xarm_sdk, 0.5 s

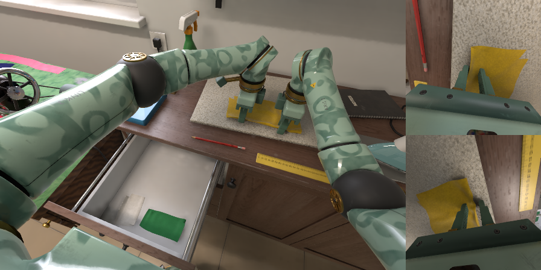R 623 -80 826, -1 0 -100, -100 1 1, 26. L 626 48 828, 1 1 -100, 100 2 1, 24. Base. Head 20 52. Camera 178 26 1271, 58 21 -79, 34 -94 0
right.set_servo_cartesian([623.1, -80.3, 825.9, 179.3, -0.2, -90.5])
right.set_gripper_position(201)
left.set_servo_cartesian([625.6, 47.6, 828.3, 179.7, -0.5, 91.0])
left.set_gripper_position(184)
base.move(0.0, 0.0, 0.0)
head.move(20.1, 51.9)

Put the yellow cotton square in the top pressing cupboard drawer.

right.set_servo_cartesian([623.2, -80.0, 821.9, 179.3, -0.2, -90.5])
left.set_servo_cartesian([626.0, 47.7, 822.7, 179.7, -0.5, 91.0])
base.move(0.2, 0.0, 0.0)
head.move(20.0, 51.9)
